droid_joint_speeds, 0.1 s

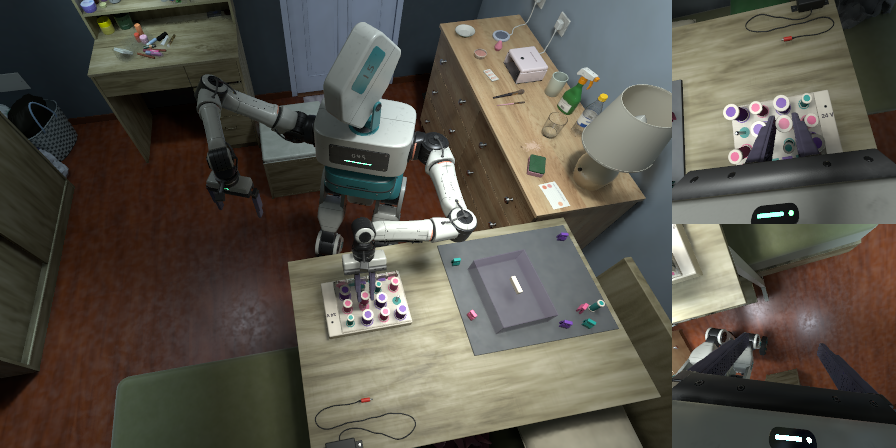R joints -15 124 30 107 -56 91 -149, 381 -355 252, 0 0 -100, 0 -100 0, 128. L joints 92 24 -82 96 -114 99 89, 555 110 153, 41 15 -90, 34 -94 0, 30. Torso joints 302. Base. Camera 1007 124 1375, -49 -12 -86, -22 98 -1

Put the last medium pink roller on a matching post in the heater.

[-0.01, 0.01, 0.00, 0.00, 0.00, 0.00, 0.00, 0.00, -0.11, 0.04, -0.06, 0.07, -0.09, -0.08, 0.05, 0.85, 0.000, 0.000, 0.000, 0.00]
